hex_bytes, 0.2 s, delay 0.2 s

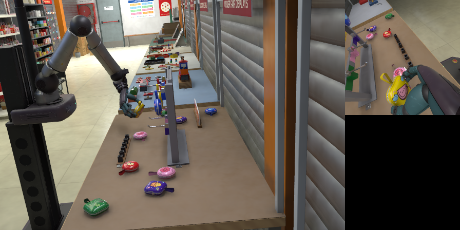R -223 493 1707, 74 65 -16, -50 38 -78, 64, tips 15 7 124, 23 87 125, 6 87 125, -10 43 56, -22 41 51. Base. Camera 617, -3 30 95, 100 9 0

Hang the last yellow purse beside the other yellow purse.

A069A581C8FF9336407AB7F67F280080981880980481680B800800800800800800800800800
